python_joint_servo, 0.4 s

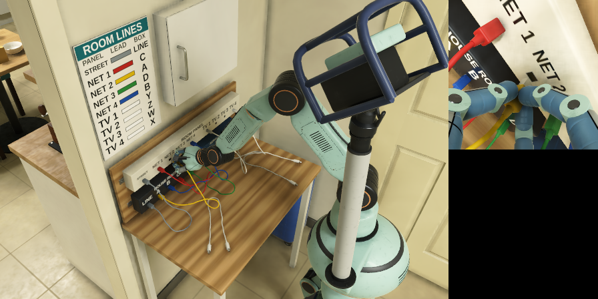R joints -18 30 114 29 -29 44, 627 145 213, 84 3 -55, 28 -88 38, 6, tips 0 -14 145, 3 2 145, -13 8 145. Torso joints 300. Base. Camera -186 913 1200, 46 -61 -64, -80 -60 -1
arm.servo_j([-0.306, 0.519, 1.994, 0.511, -0.509, 0.765])
arm.gripper.move(0.006)
arm.move_thumb(0.000, -0.014, 0.145)
arm.move_index(0.003, 0.002, 0.145)
arm.move_middle(-0.013, 0.008, 0.145)
torso.move(0.300)
base.move(0.000, 0.000, 0.000)

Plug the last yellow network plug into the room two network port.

arm.servo_j([-0.297, 0.529, 1.961, 0.517, -0.476, 0.766])
arm.gripper.move(0.000)
arm.move_thumb(0.000, -0.007, 0.142)
arm.move_index(0.001, 0.001, 0.144)
arm.move_middle(-0.005, 0.000, 0.140)
